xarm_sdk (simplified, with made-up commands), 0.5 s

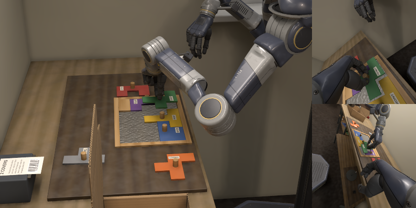R 333 -239 934, 0 0 -100, 49 87 0, 28, tips 15 26 124, 24 68 126, 6 68 126, -10 40 66, -21 39 60. L 458 21 885, -3 0 -100, -21 98 0, 8, tips 15 -34 124, 24 -57 125, 6 -56 125, -10 -41 58, -22 -41 51. Base. Camera 270 1472 1650, 12 -87 -48, -99 -13 0
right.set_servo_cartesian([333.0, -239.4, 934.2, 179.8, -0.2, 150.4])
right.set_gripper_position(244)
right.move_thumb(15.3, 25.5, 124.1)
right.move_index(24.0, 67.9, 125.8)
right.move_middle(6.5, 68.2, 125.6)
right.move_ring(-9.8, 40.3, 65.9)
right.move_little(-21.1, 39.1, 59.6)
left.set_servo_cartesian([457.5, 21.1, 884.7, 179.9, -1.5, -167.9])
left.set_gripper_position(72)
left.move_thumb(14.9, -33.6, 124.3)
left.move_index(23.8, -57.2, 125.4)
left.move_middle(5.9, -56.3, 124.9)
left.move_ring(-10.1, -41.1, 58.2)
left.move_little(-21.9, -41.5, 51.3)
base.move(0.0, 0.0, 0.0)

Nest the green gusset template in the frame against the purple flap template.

right.set_servo_cartesian([333.1, -239.2, 934.2, 179.9, -0.2, 150.4])
right.set_gripper_position(246)
right.move_thumb(15.5, 25.5, 124.2)
right.move_index(24.0, 68.0, 125.8)
right.move_middle(6.4, 68.2, 125.6)
right.move_ring(-9.8, 40.4, 65.9)
right.move_little(-20.9, 39.0, 59.6)
left.set_servo_cartesian([459.3, 21.5, 866.5, 180.1, -3.2, -168.7])
left.set_gripper_position(0)
left.move_thumb(15.3, -42.8, 121.9)
left.move_index(22.7, -51.6, 123.5)
left.move_middle(5.6, -53.0, 123.5)
left.move_ring(-10.3, -41.1, 58.4)
left.move_little(-21.5, -41.5, 51.2)
